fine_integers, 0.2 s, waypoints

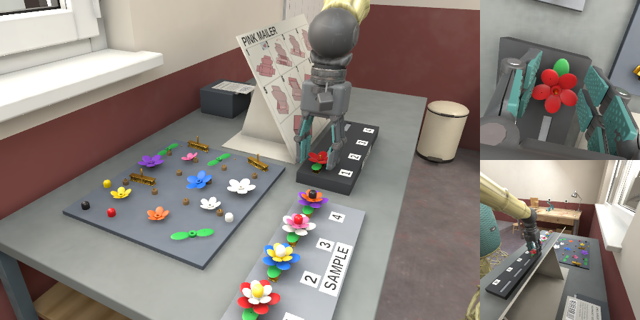R 539 -147 60, 1 10 -99, 93 -37 -3, 51. Base. Camera 594 529 404, 13 -87 -48, -99 -16 1
53880,-14712,6036,-25299,-17214,-1011,5081,0,0,0

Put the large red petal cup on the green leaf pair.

53869,-14654,6008,-25300,-17220,-1014,5991,-3,1,1
